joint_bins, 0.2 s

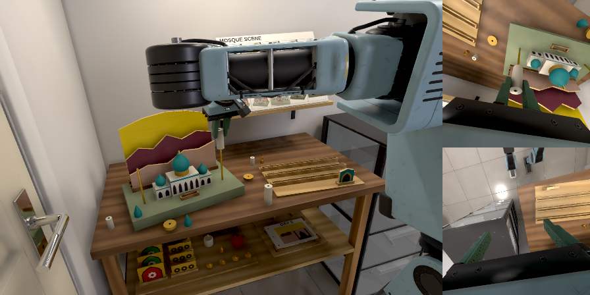R joints 100 38 -82 125 -86 97 -93, 341 -132 279, 0 0 -100, 0 100 0, 110. L joints 106 83 -103 119 -109 69 -129, 419 433 209, 34 6 -94, -18 98 0, 22. Torso joints 504. Base. Camera -337 633 513, 88 -23 -41, -28 -96 -5

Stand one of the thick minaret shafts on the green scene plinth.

128 128 128 128 128 128 128 255 127 127 127 128 127 126 129 0 128 128 128 128
